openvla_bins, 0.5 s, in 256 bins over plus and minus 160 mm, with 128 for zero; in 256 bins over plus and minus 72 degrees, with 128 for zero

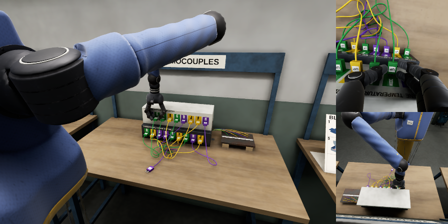R -80 33 1230, 1 88 48, -97 -10 20, 22, tips 0 -22 175, 15 23 178, -15 22 178. Base. Camera 667, -2 -92 -38

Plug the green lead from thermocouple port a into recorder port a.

125 136 125 149 119 110 38 128 128 128 128 128 128 128 125 128 128 128 128
